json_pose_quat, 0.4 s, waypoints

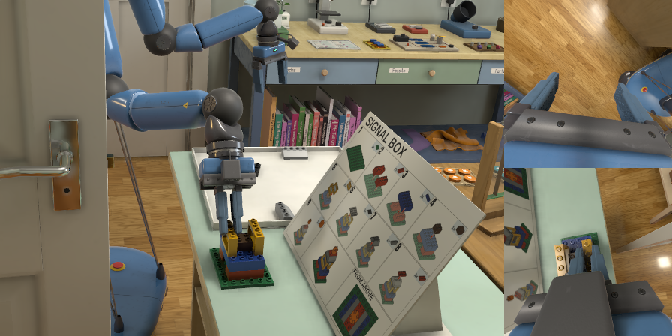R 446 -583 88, 14 -59 -80, -97 -24 1, 14. L 521 342 80, 14 0 -99, -68 -73 -10, 94. Base. Camera 470 -1627 673, 0 91 -41, 100 3 7
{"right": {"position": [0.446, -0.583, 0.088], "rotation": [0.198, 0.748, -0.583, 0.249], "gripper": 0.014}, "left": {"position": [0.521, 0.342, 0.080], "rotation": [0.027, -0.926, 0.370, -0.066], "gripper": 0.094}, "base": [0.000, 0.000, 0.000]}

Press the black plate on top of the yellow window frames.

{"right": {"position": [0.445, -0.584, 0.087], "rotation": [0.198, 0.748, -0.585, 0.245], "gripper": 0.025}, "left": {"position": [0.521, 0.342, 0.081]}}
